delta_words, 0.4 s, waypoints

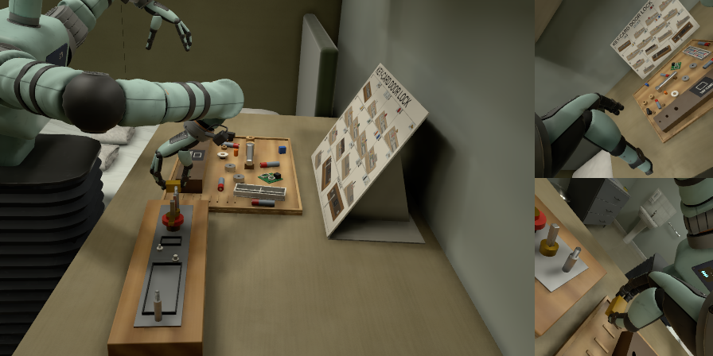R -173 450 941, 0 100 0, -99 0 -10, 24, tips 13 21 104, 21 57 105, 6 58 105. L -246 243 1329, 0 100 0, -99 0 -12, 81, tips 13 10 103, 18 -89 104, 3 -90 105. Base. Camera 1327, 2 41 91, 100 -5 0

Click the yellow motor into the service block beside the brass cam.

R right 5 up 54 near 34 tipaway 0 close 15t504535484i497483493m498483493 L left 1 up 1 near 1 tipaway 0 B500500500
